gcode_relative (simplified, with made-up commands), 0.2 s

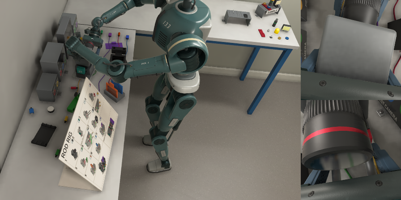R 493 -176 46, 26 72 -64, 94 -34 0, 75. L 519 -100 102, -15 -43 -89, -94 33 0, 82. Base. Camera 401 1108 1226, -15 -62 -77, -99 12 10

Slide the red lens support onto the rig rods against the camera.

T2 G91 G1 X0.0 Y0.0 Z0.0 A0.0 B0.0 C0.0 S105.8
